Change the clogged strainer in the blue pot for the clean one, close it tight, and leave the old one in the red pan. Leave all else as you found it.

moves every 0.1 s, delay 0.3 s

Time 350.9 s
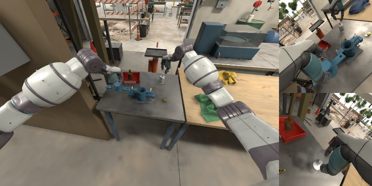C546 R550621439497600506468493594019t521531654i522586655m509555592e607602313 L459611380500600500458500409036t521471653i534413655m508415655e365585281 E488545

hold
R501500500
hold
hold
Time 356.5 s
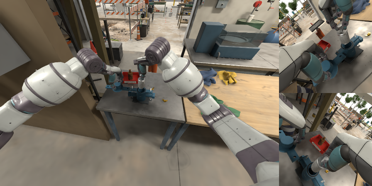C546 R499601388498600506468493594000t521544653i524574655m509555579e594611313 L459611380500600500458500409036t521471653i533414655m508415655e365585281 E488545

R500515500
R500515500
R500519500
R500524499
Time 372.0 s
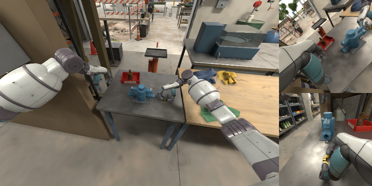C546 R546655381478582447405495532019t524529633i526584636m509554592e611616298 L440608376500600500457500410062t521483653i533401655m509401655e354583269 E488545

Rt500503498i501496497m500499496
hold
Rt500504499i501494498m500500496
Rm500500496
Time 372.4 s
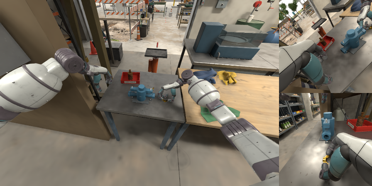C546 R546655381478582447405495532019t524529634i526583636m509554591e611616298 L440608376500600500457500410062t521483653i533401655m509401655e354583269 E488545

Rm500500496
R500496500m500500496
R500488500
R500483500503499500500t500504498m500500496
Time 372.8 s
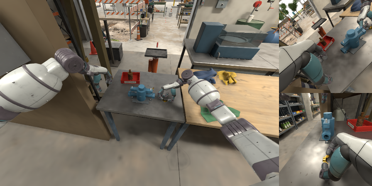C546 R546655381478582447405495532018t524530634i526584636m509554585e611616298 L440608376500600500457500410062t521483653i533401655m509401655e354583269 E488545

R499486499507498499500
R499492497512498498500
R500494497516498498500m500501498
R500494497518497498500
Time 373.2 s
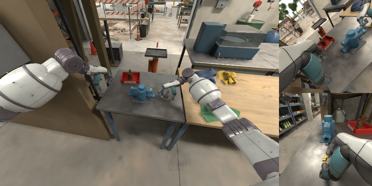C546 R546651381479584450405494530018t525530634i526584636m509554581e613615297 L440608376500600500457500410062t521483653i533401655m509401655e354583269 E488545

R500495497518497498500
R500496496518497498500
R500496497518497498500
R500496497519497497500
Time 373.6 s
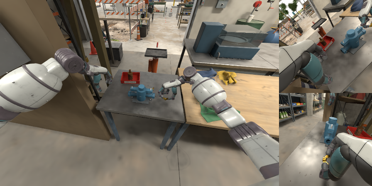C546 R546649381483594470404491525019t525530634i526584636m509555579e619615291 L440608376500600500457500410062t521483653i533401655m509401655e354583269 E488545

R500496497519497498500
R501497496518497498500
R501498497518497498500
R501498498519497497500
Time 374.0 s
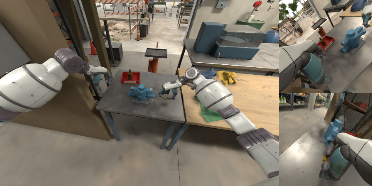C546 R546647381488599495402489518019t525530634i526584636m509555579e625615283 L440608376500600500457500410062t521483653i533401655m509401655e354583269 E488545

R501499497519497497500
R502499497519497498500
R502501497518497498500
R502503498518497497500
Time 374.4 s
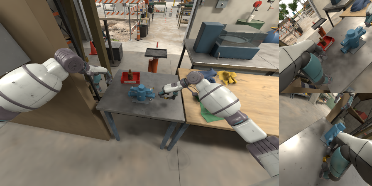C546 R547646381491597521401489511019t525530634i526584636m509555579e630616275 L440609376500600500457500410062t521483653i533401655m509401655e354583269 E488545

R501504498519497497500
R501505497519497498500
R500505497519497498500
R500506497518497497500
